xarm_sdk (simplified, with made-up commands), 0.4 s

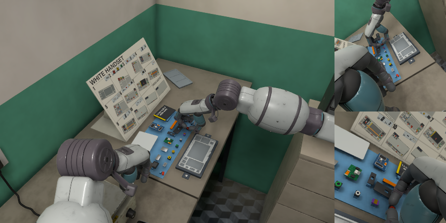R 659 -583 12, 7 -1 -100, 99 -8 7, 0, tips 24 44 133, 27 72 136, 9 54 87. L 641 -190 153, 0 0 -100, -2 100 0, 30, tips 21 -33 153, 30 -83 155, 6 -83 154. Base. Camera 368 145 786, 35 -66 -66, -88 -47 0
right.set_servo_cartesian([658.9, -582.7, 12.4, 176.2, 0.0, 85.3])
right.set_gripper_position(0)
right.move_thumb(24.1, 43.6, 133.4)
right.move_index(27.2, 72.0, 135.6)
right.move_middle(8.5, 54.3, 87.4)
left.set_servo_cartesian([641.3, -189.9, 153.4, -179.9, -0.1, -178.7])
left.set_gripper_position(216)
left.move_thumb(21.0, -32.6, 153.1)
left.move_index(29.7, -83.2, 154.6)
left.move_middle(6.0, -83.3, 154.0)
base.move(0.0, 0.0, 0.0)

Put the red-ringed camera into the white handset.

right.set_servo_cartesian([658.4, -580.7, 20.1, 176.3, 0.0, 85.3])
right.move_thumb(24.9, 48.5, 131.6)
right.move_index(27.1, 68.7, 133.5)
right.move_middle(8.5, 54.2, 81.5)
left.set_servo_cartesian([641.4, -189.9, 153.3, -179.9, -0.1, -178.7])
left.move_thumb(21.0, -32.7, 152.6)
left.move_index(29.7, -83.3, 154.2)
left.move_middle(6.0, -83.5, 154.1)
